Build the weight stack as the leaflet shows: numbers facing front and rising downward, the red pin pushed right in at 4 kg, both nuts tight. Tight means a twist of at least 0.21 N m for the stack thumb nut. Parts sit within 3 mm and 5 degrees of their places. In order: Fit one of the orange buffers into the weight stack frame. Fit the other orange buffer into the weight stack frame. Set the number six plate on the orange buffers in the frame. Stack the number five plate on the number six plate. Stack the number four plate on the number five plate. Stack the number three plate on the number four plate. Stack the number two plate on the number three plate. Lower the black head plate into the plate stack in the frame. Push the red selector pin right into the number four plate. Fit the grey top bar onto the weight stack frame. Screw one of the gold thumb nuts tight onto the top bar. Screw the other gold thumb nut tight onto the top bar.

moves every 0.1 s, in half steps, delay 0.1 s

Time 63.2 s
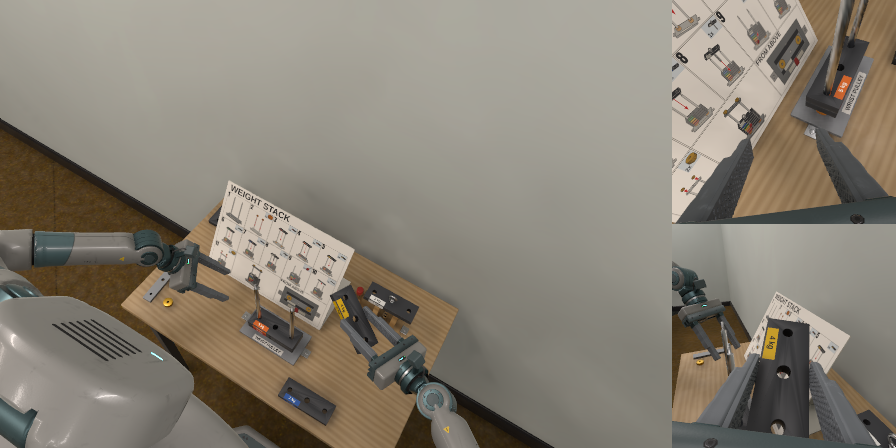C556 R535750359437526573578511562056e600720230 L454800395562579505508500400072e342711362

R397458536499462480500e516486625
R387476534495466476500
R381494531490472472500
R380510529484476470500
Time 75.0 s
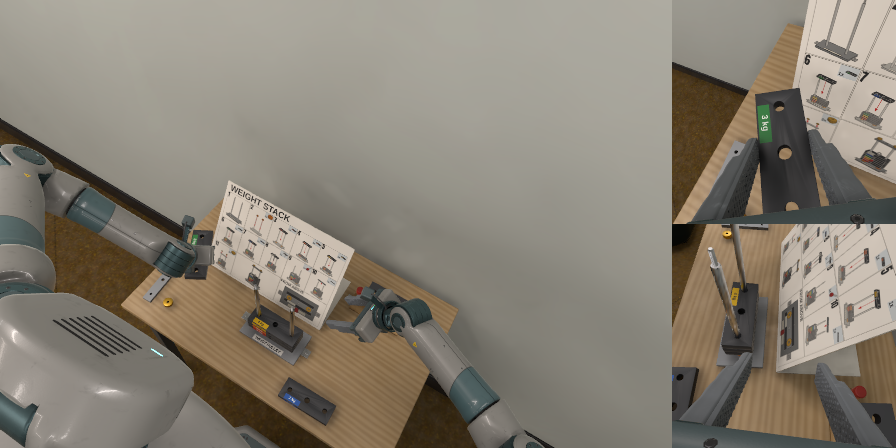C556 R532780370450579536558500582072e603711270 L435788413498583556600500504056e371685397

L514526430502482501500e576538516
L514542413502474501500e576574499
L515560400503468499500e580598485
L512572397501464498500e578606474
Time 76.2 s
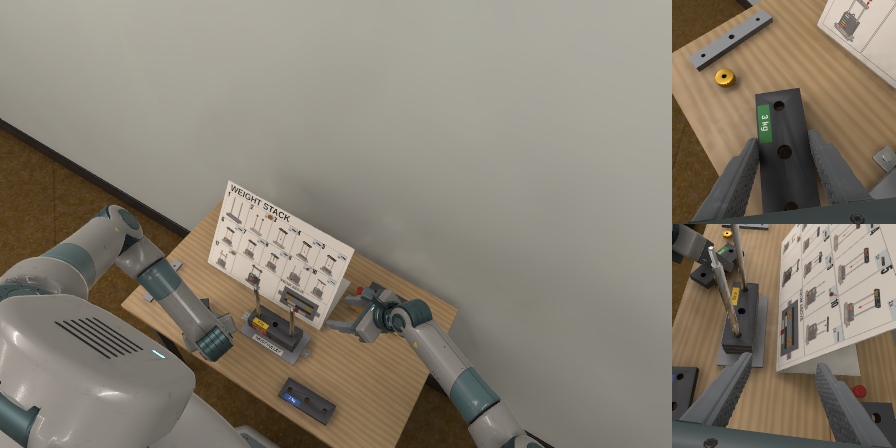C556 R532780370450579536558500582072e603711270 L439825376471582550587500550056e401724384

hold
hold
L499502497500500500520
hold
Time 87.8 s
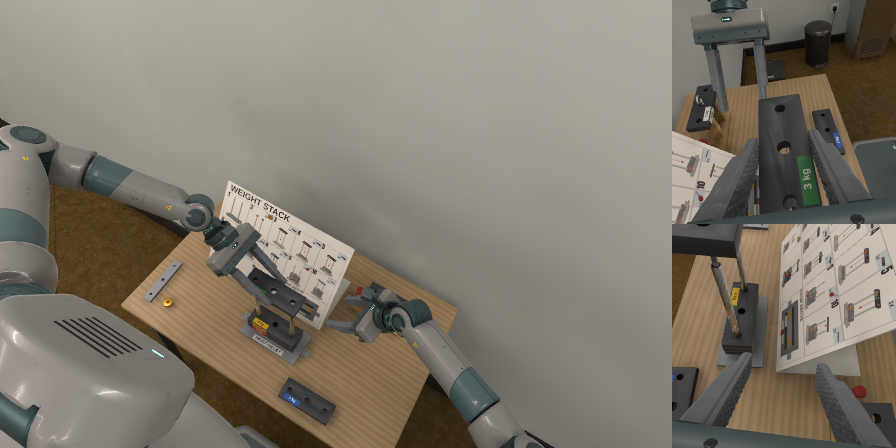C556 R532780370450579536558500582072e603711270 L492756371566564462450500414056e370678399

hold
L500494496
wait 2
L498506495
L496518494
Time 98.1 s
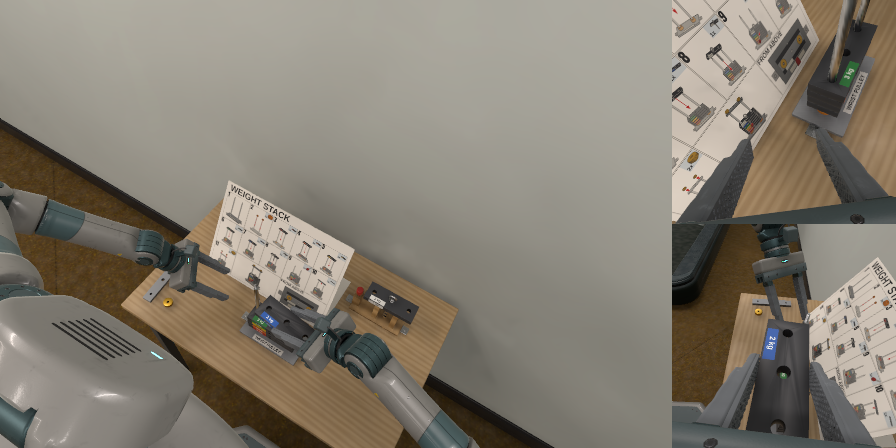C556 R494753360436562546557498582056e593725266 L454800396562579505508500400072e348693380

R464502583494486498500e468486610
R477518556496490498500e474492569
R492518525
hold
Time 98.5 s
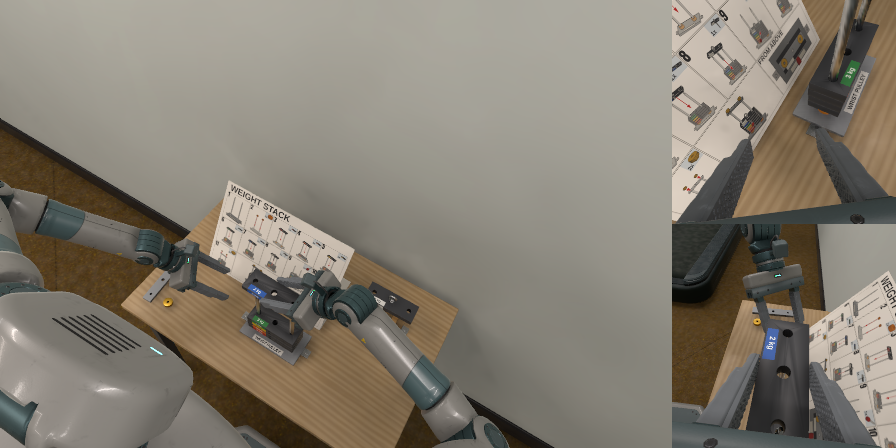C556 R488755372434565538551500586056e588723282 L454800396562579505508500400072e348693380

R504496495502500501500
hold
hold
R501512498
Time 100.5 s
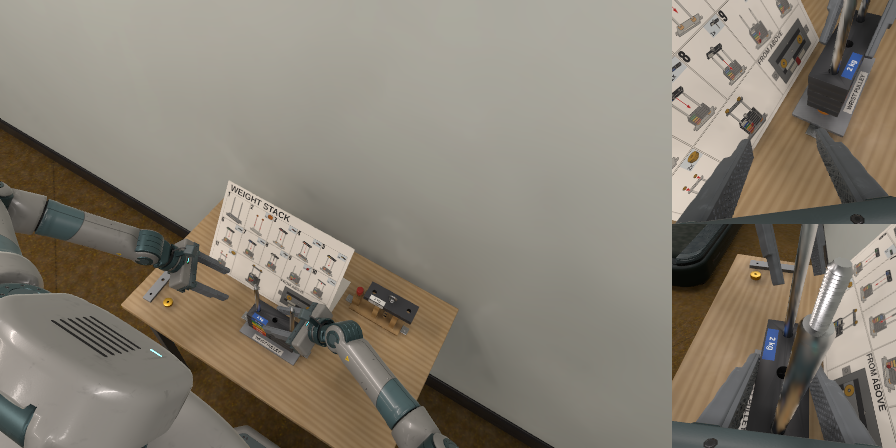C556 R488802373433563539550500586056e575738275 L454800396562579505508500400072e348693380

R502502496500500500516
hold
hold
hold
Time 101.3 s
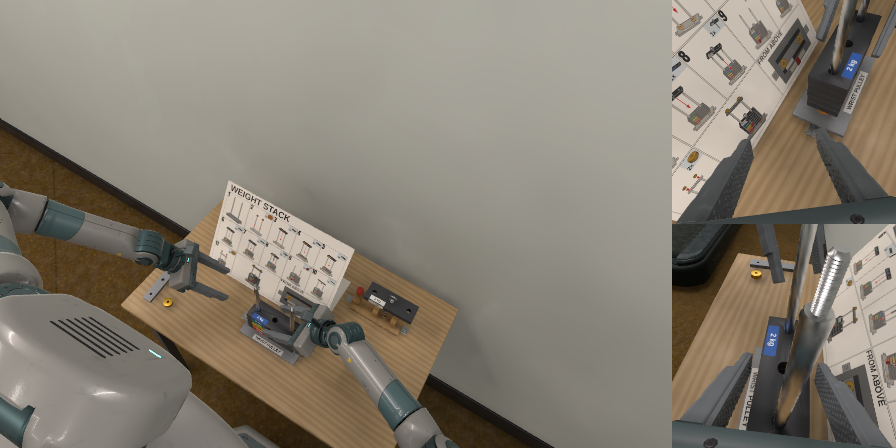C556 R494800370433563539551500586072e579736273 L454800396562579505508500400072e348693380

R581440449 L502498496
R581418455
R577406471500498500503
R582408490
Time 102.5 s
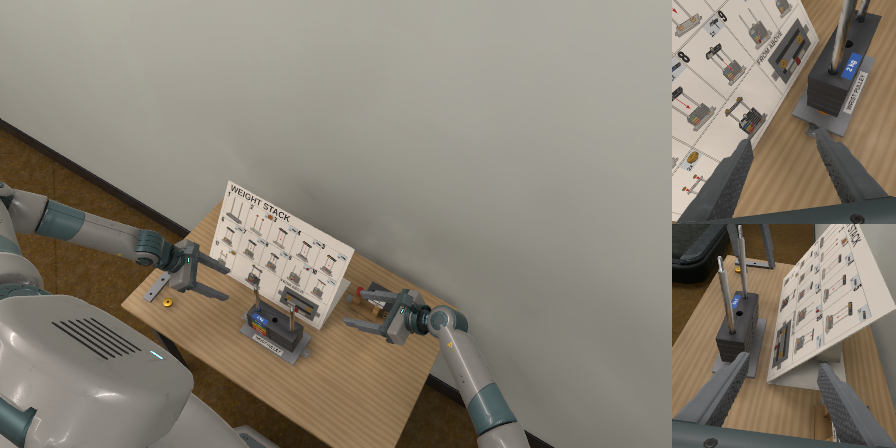C556 R547775373433563538550501587081e602715264 L454800396562579505508500400072e348693380

R615528541
R613540542
R606550537501500498500
R589550532
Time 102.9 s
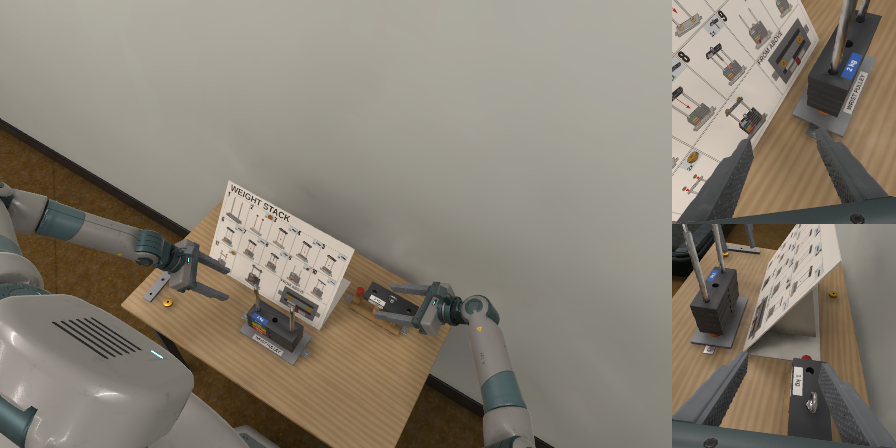C556 R568781381433563538550501587081e599715275 L454800396562579505508500400072e348693380

R566544523
R539526511
hold
R503502497
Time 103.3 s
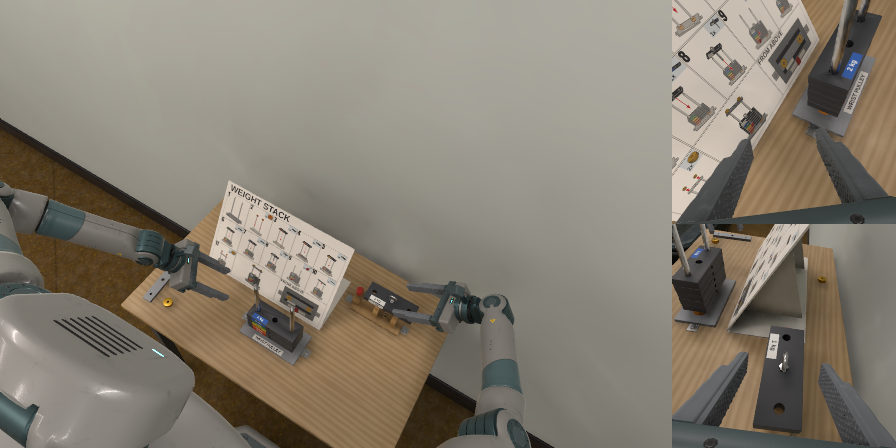C556 R577787385433563538550500587081e595715283 L454800396562579505508500400072e348693380

hold
hold
R491512505499500497500
R482526512
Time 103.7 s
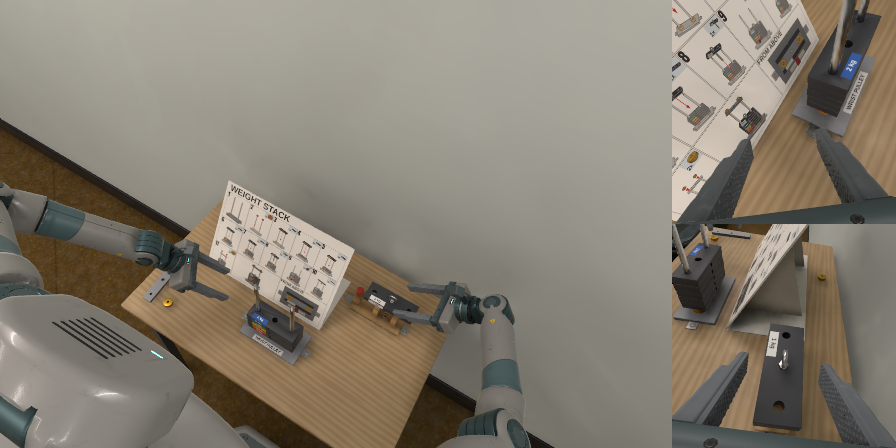C556 R577788385433564538550500587081e594715283 L454800396562579505508500400072e348693380

R472540516
R470546516501498498500
R473544513
R478534511
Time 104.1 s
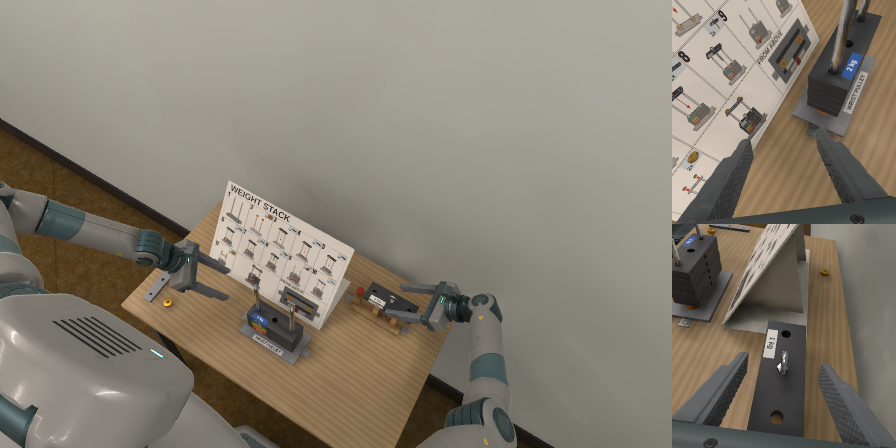C556 R571796388433565537549500587081e588718289 L454800396562579505508500400072e348693380

R488520504
hold
R499500497
R501498498500500500464
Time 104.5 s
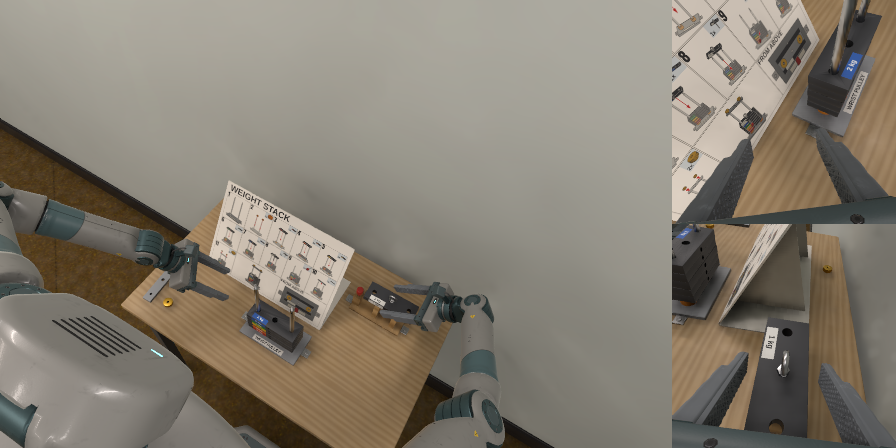C556 R570799389434565537549499587081e586719291 L454800396562579505508500400072e348693380

hold
hold
hold
hold
hold
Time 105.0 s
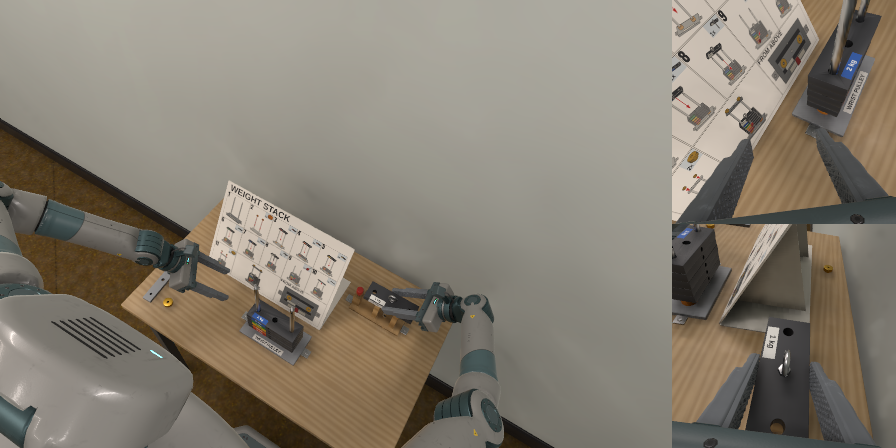C556 R570799389434565537548500587056e586719292 L454800396562579505508500400072e348693380

R499468497
R494440493
R479404483502498501500
R462384467503496503500
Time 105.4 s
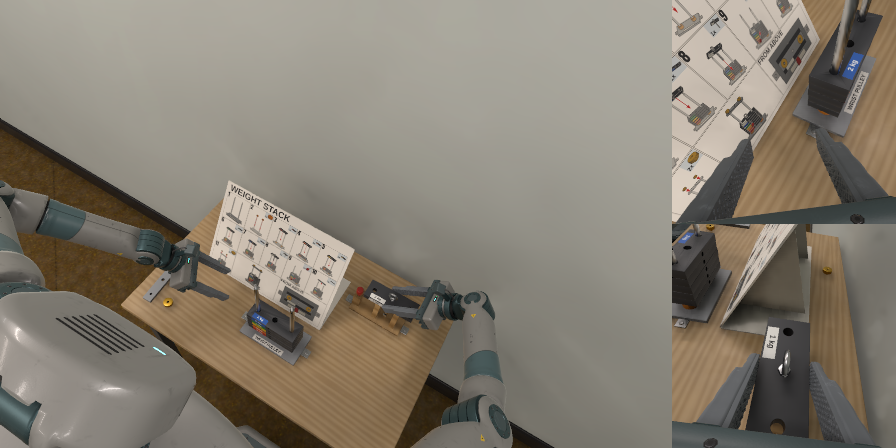C556 R568789388434566537548500588056e592717285 L455800396562579505508500400072e348693380

R438382457
R422390459
R410404467500500504500
R403412473
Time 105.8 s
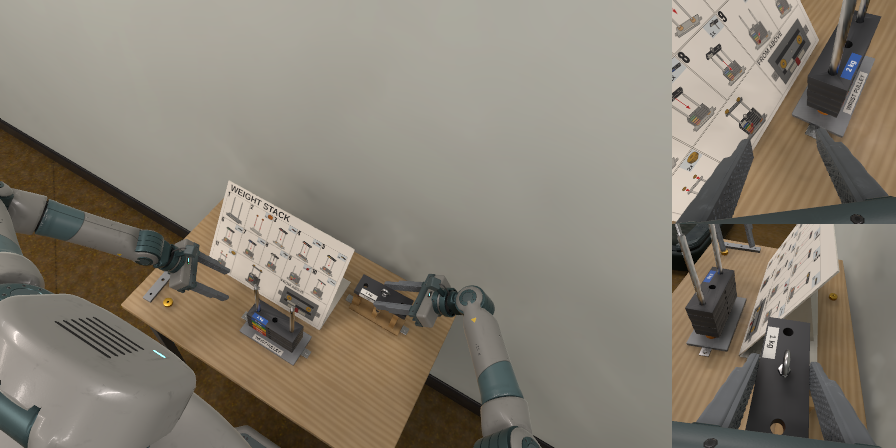C556 R556774381434566536548500588056e601712273 L454800396562579505508500400072e348693380

R396420479500502504500
R392426479500502504500
R385436479500502504500
R384442478
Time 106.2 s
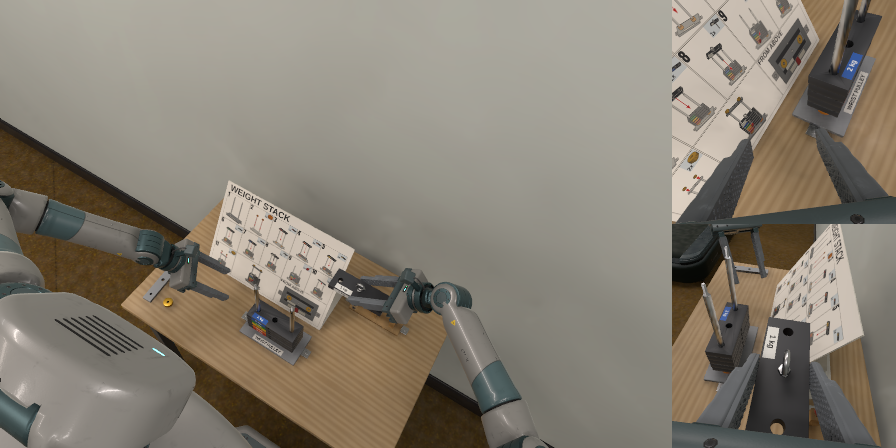C556 R537762378434565537550501587056e603710271 L454800396562579505508500400072e348693380

R381452479
R378458480501500503500e487504531
R376466482e479512537
R376472482e470520542
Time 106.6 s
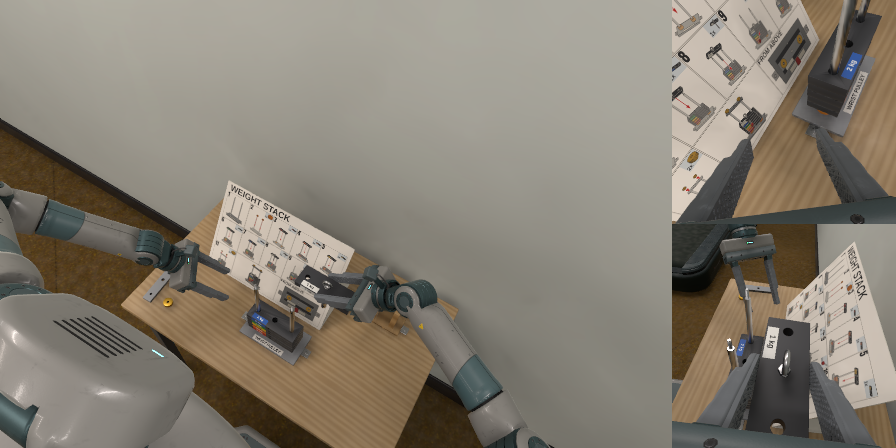C556 R515755375434565538550501586056e601710275 L454800396562579505508500400072e348693380

R376480482502500501500e462528545
R379486483e455532546
R400500485e457534536
R432512487e463530522
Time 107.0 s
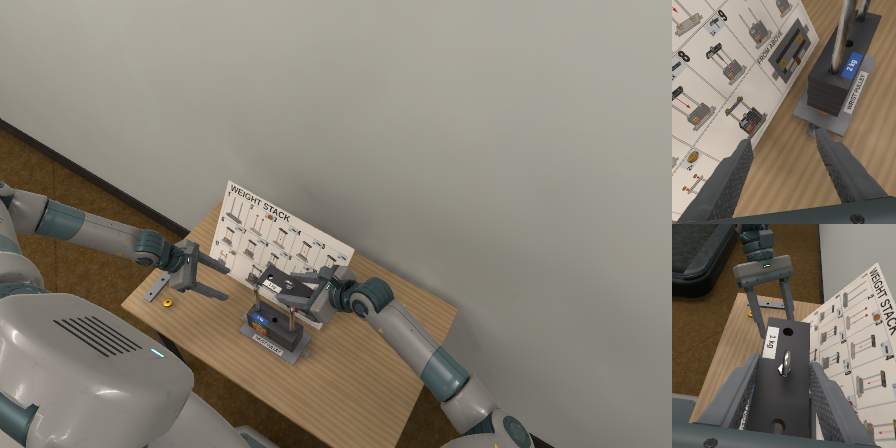C556 R493754373435565538551500586056e593716284 L454800396562579505508500400072e348693380

R465514490e480520507
Re491508501
hold
hold
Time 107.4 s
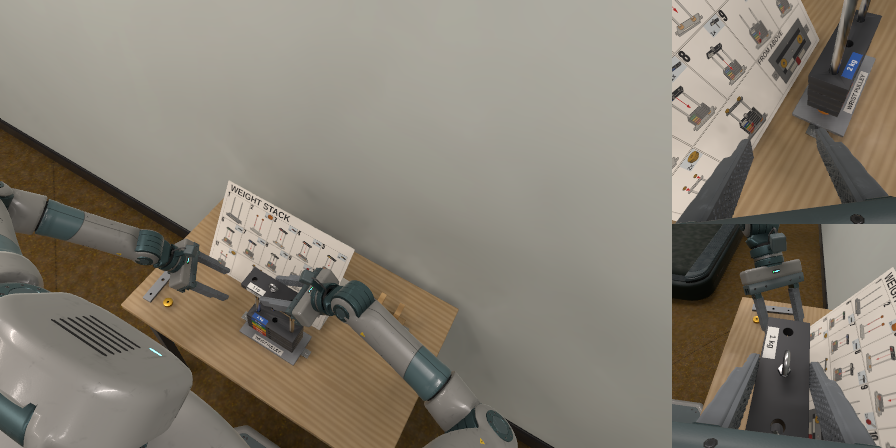C556 R488756373434565538550500586056e590719284 L454800396562579505508500400072e348693380

hold
R500510494504500502500
R500526494
R501540492
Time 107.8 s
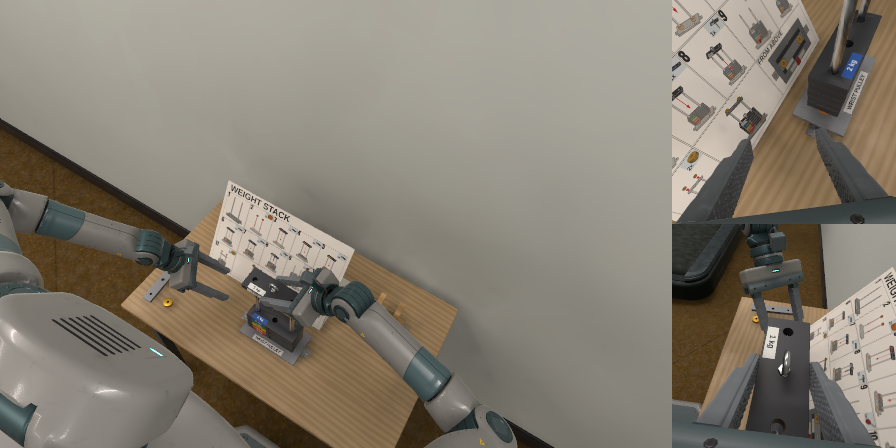C556 R488760372434564539550499586056e590720283 L454800396562579505508500400072e348693380

R502542494
R502550496e490516494
R500558496e488518493
R500564494e486520492
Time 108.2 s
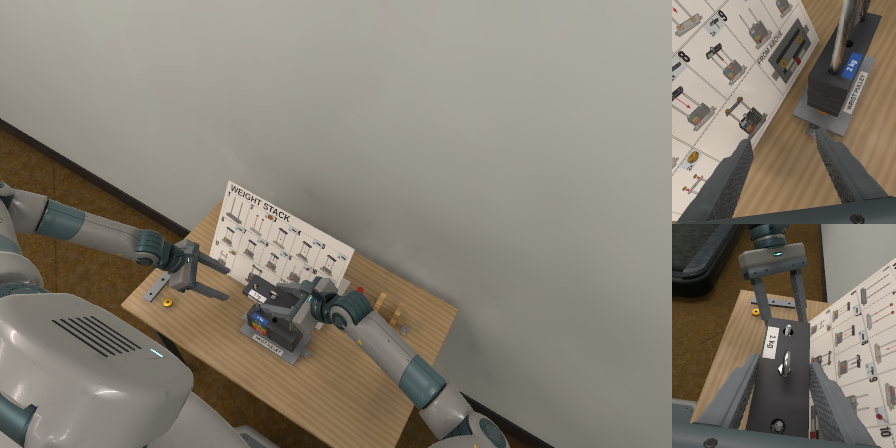C556 R488769372434564539550500587056e588724281 L454800396562579505508500400072e348693380

R502564494e484522491
R502564494e483522493
R502566494e481520494
R502564496e480520496
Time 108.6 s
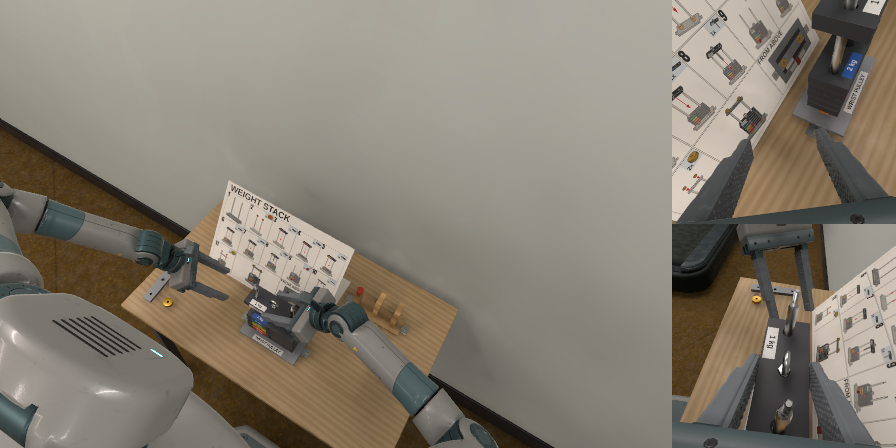C556 R488783372434564539550499587056e585728279 L454800396562579505508500400072e348693380

R502562496e479518498
R502554494502500501500e483516499
R502544496
R502534496
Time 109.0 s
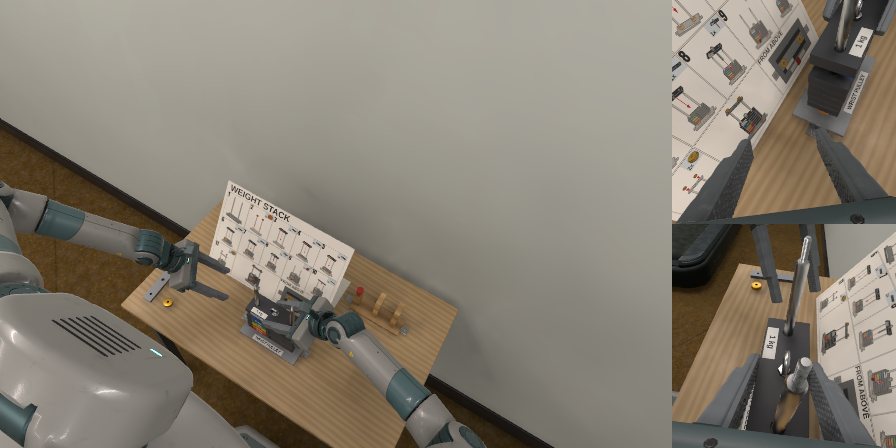C556 R488794372434564539550499587056e581732278 L454800396562579505508500400072e348693380

R502526496
R502512496
hold
hold
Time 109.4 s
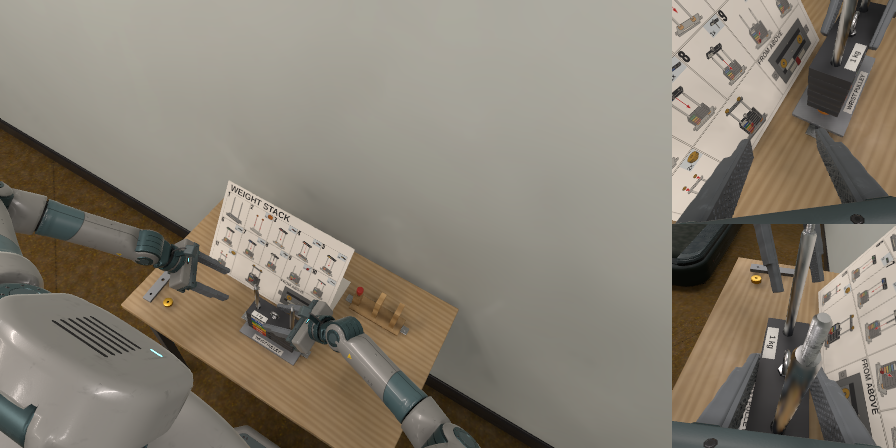C556 R488798372434564539550499587056e580733278 L454800396562579505508500400072e348693380

R502504496500500500516 L493498480
R505502493 L486498460
R525492482 L476498436
R548476468 L473496424
R567450458 L476496427
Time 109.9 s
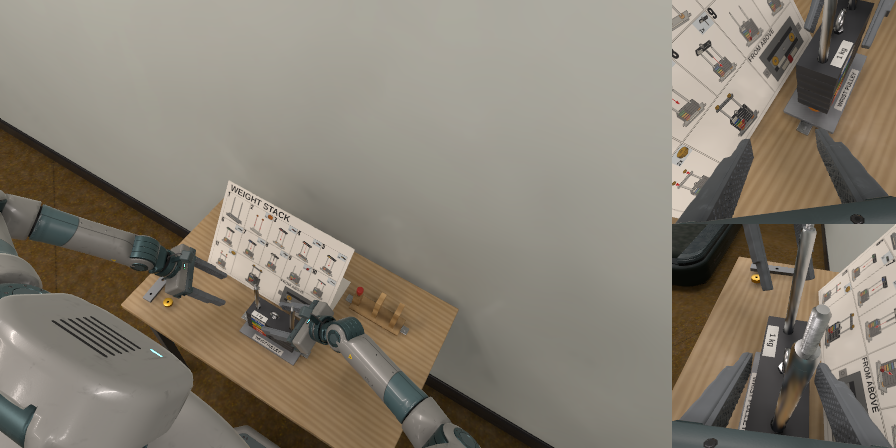C556 R491798371434564539550500587072e583731276 L451800389562579505508500400072e343695374

R569426457 L480498442
R552400469 L490498466
R527384481 L495498485
R509374484
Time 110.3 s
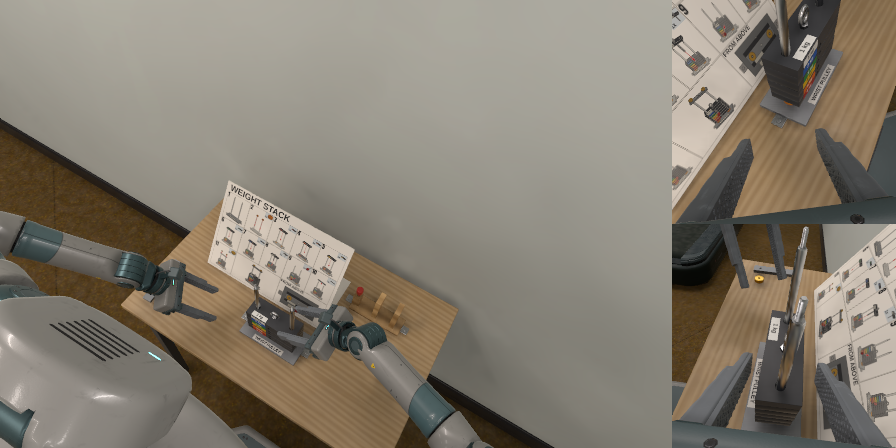C556 R501784365434564539550499586072e594723269 L448800380562579505508500400072e339695370

R503374477e542448498
R506396448
R508428421
R512484401
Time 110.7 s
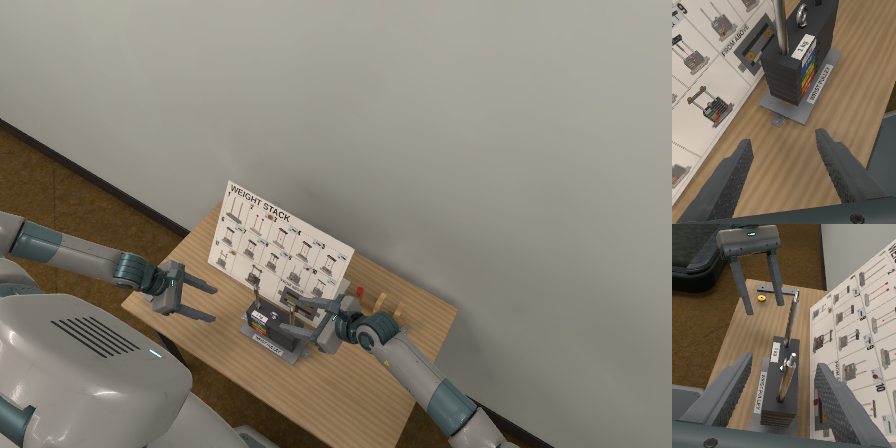C556 R503762357434564539550499586072e602715265 L448800380562579505508500400072e339695370

R509536398
R506576405
R503596415
R502606427e490522440
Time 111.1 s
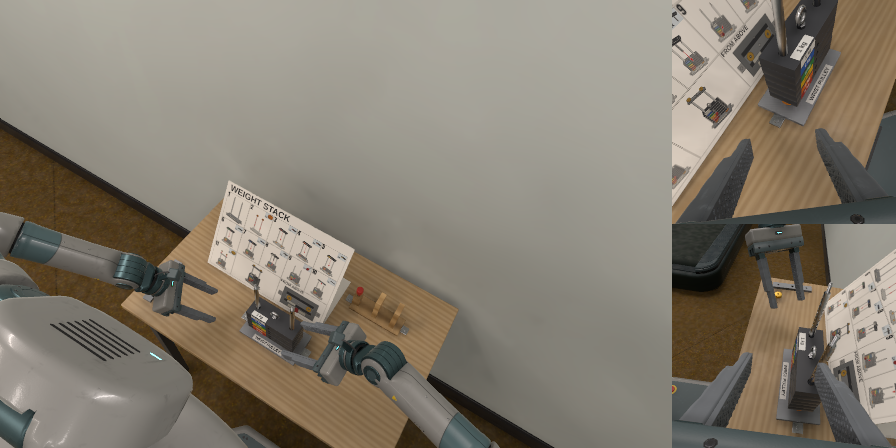C556 R504770342434564539550499586072e603717249 L448800379562579505508500400072e339695370

R501608435e487522453 Le505496509
R499596450e485520468
R498576462e485518479
R498546478e491512490
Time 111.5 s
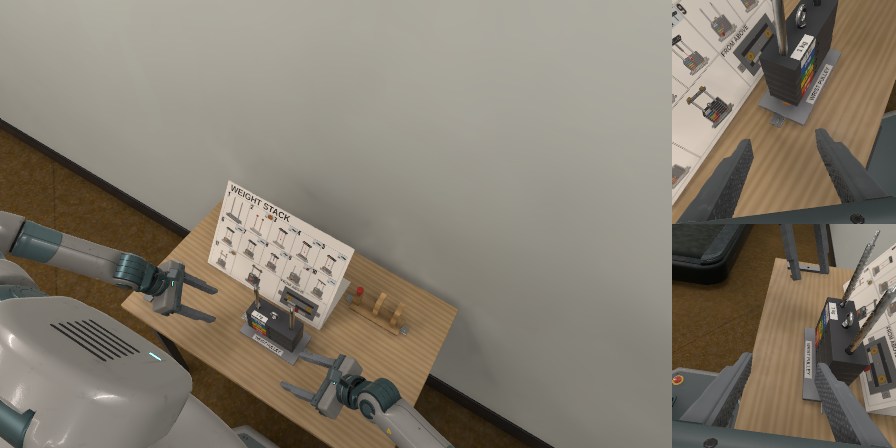C556 R504788331433564539550500587072e600721241 L448800380562579505508500400072e339695371

Re496506498
hold
hold
B500501499
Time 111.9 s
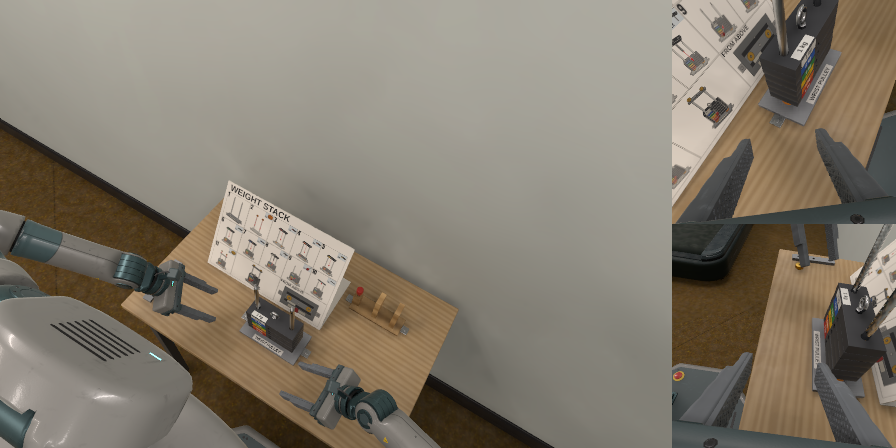C556 R504793329433564539550500587072e600722241 L448800380562579505508500400072e339695371

B499507492
B497519478
B495533462
B494545449
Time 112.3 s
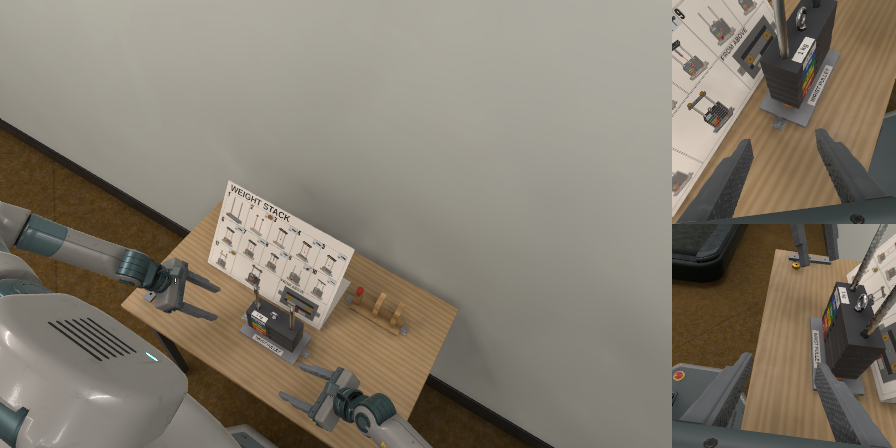C556 R503793329436563543555500583072e591722235 L450800382561579502502500400072e340695381

B494553440
B494559434
B494561431
B494558432
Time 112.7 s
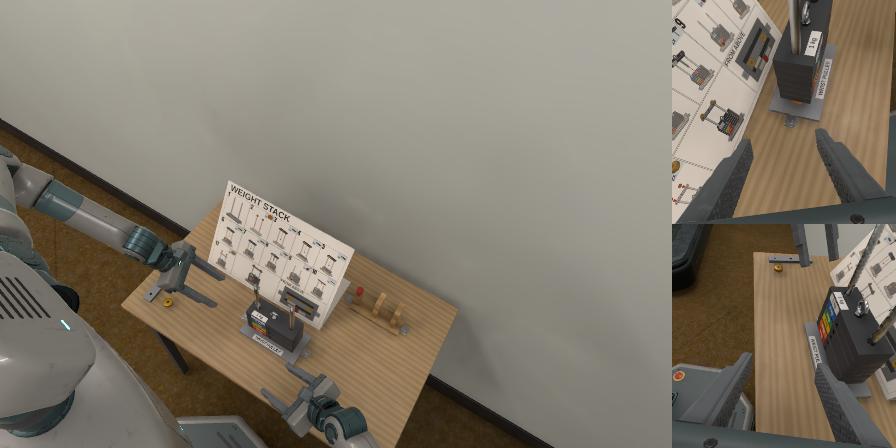C556 R492792330446564554570499571072e562722220 L450800393561578489483500402072e343695412

B494553438
B495545448
B496534460
B497520475
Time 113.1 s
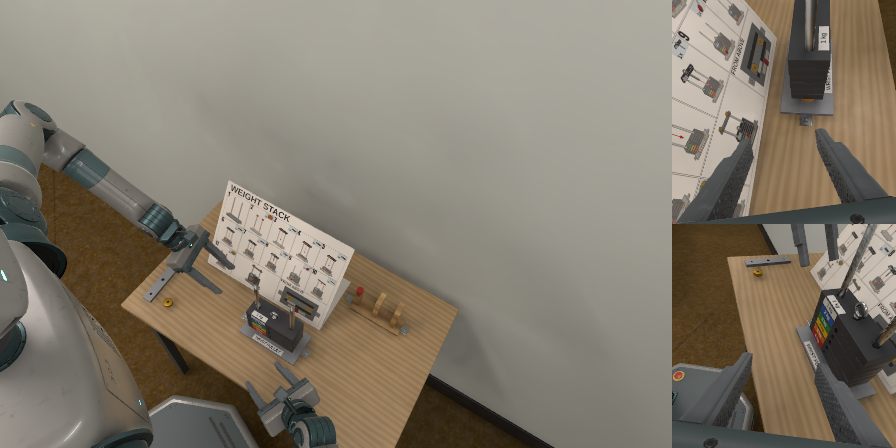C556 R485792332455564562581499559072e536722212 L454800401559578479467500406072e352695437

B498508490
R503500493
hold
hold
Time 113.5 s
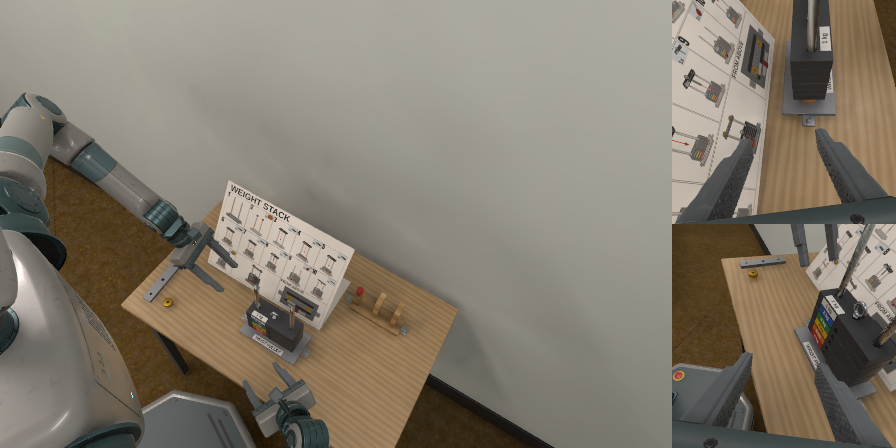C556 R485793331456564563582500557072e534721211 L455800400558579479465500406072e353695439

hold
hold
hold
hold
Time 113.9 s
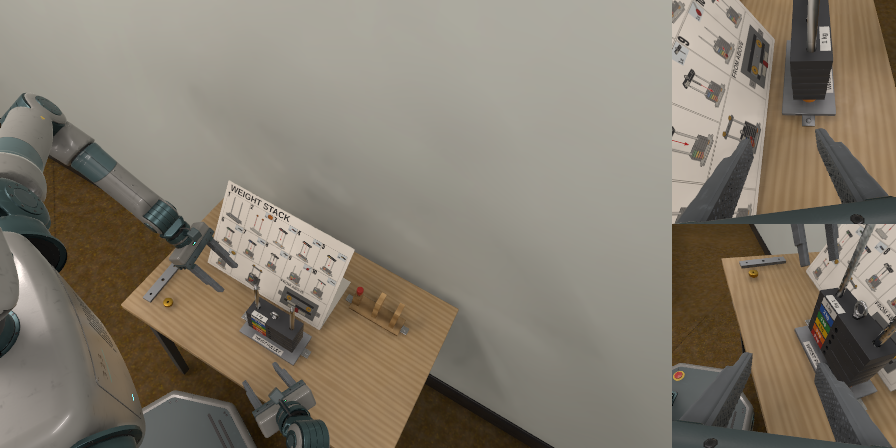C556 R484793332456564563582500557072e534722211 L455800401558579479465500406072e353695439

hold
hold
R499502497
R498508499e501510503 L499496497e499504502
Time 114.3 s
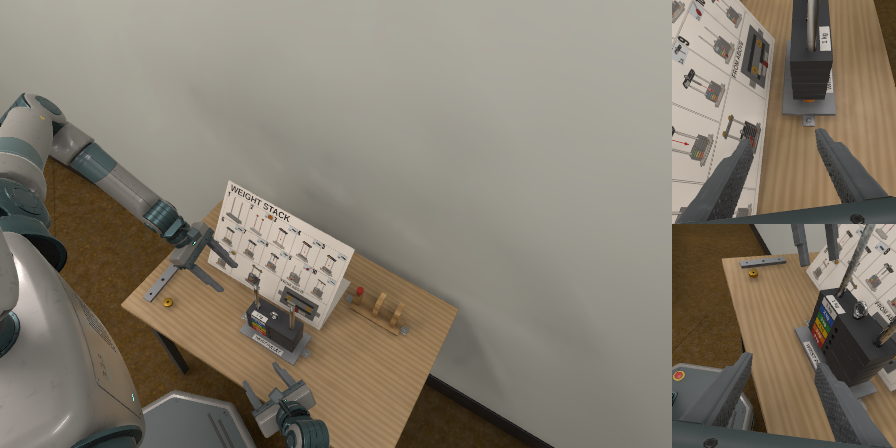C556 R485793332456564563582500557072e533722211 L455800401558579479465500406072e353695439

R498520499e501522503 Le496508505
R499528497e502532501 Le495512507
R499534497e502538501 Le493514508
R499536497e502538501 Le493514506
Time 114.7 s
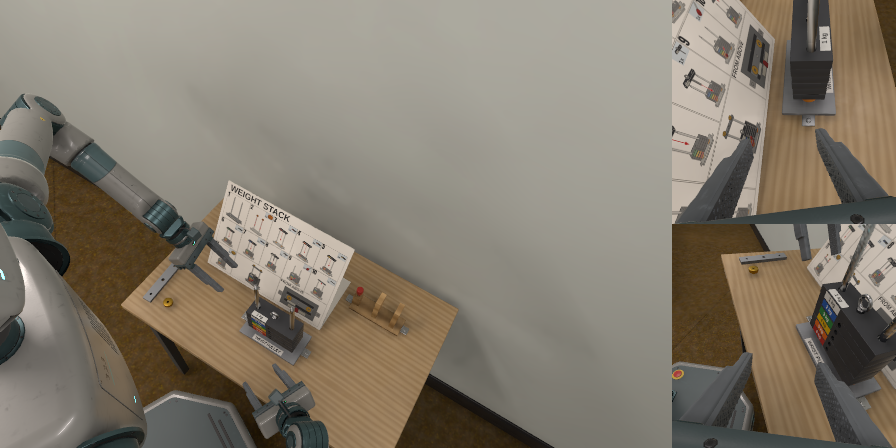C556 R484798332456564563582500557072e534727211 L455800401558579479465500406072e352697440

R499536497e501538503 L500498500e493514506
R501530498e501530503 Le496512505
R501520498e501522503 L499500497
hold
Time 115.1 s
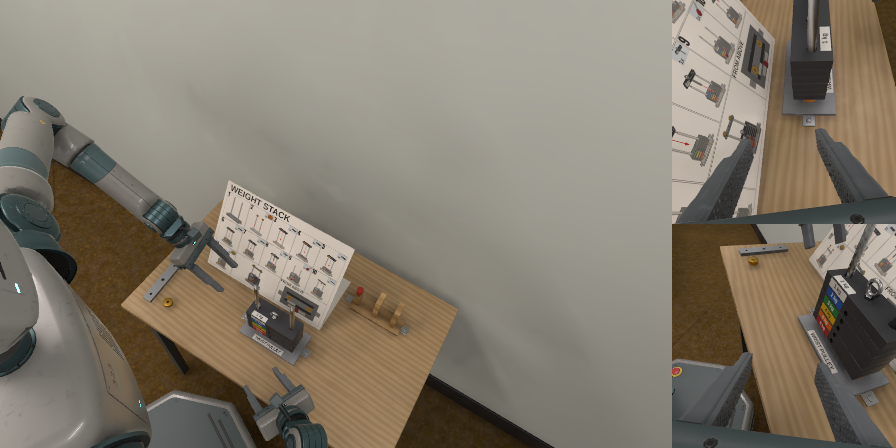C556 R485804332456564563582500557072e534733211 L455800401558579479465500406072e350699441

R498502499
hold
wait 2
R527496513500510500500
R559494531500520500496
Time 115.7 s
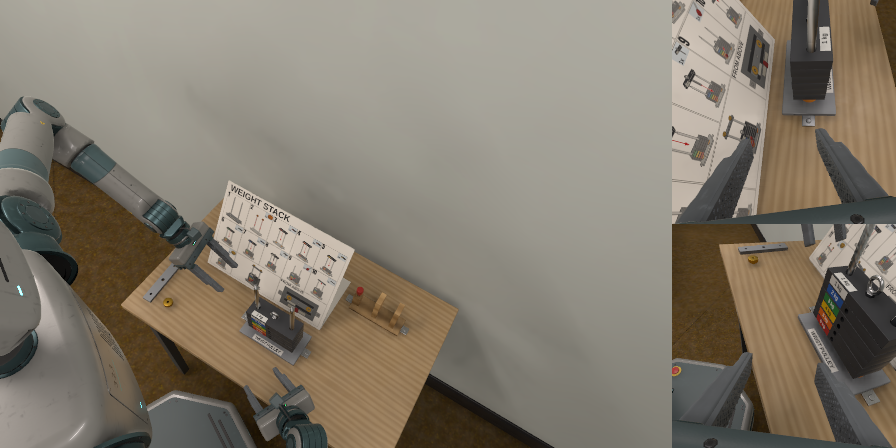C556 R486804332457564564583500556072e533733211 L455800401558579479465500406072e350699441

R592492551500532500500
R608490564500538500494
R618490572500540500500
R618488576500540500490e491528537
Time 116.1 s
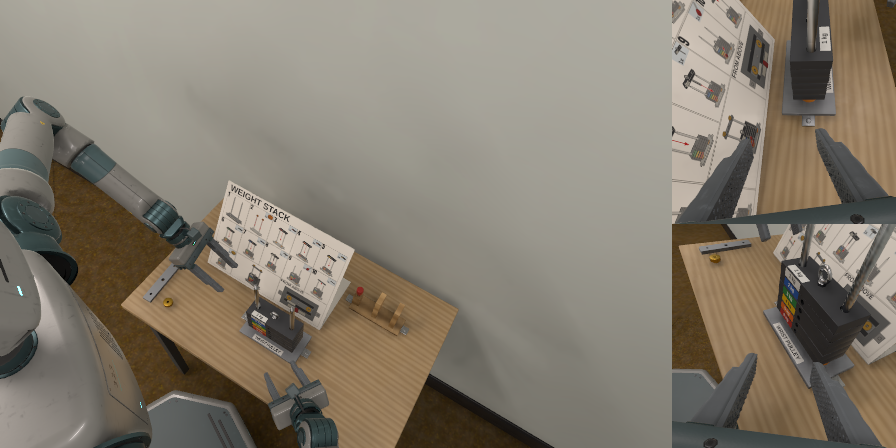C556 R501803342469564570592500540062e532736214 L455800401558579479465500406072e350699441

R614488579500540500500e489532547
R610490584501540498492e487536557
R605490591501540498500
R599490597501538498496
